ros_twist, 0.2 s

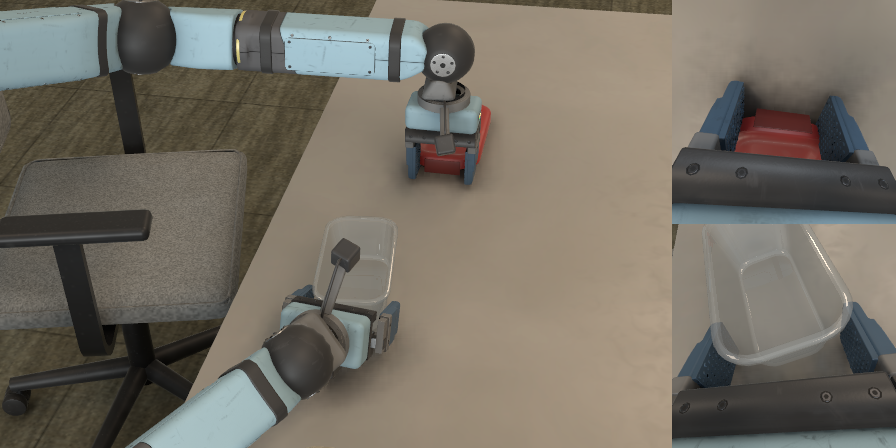R 597 352 27, 9 92 -39, 100 -9 0, 94. L 652 675 17, 0 -6 -100, -100 0 0, 66. Camera 858 -589 898, -22 76 -61, 97 24 -5

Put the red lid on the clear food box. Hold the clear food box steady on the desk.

right_twist: {linear: {x: 0.000, y: 0.000, z: 0.000}, angular: {x: 0.00, y: 0.00, z: 0.00}}
right_gripper: {position: 0.076}
left_twist: {linear: {x: 0.000, y: 0.000, z: 0.000}, angular: {x: -0.01, y: -0.04, z: 0.00}}
left_gripper: {position: 0.026}
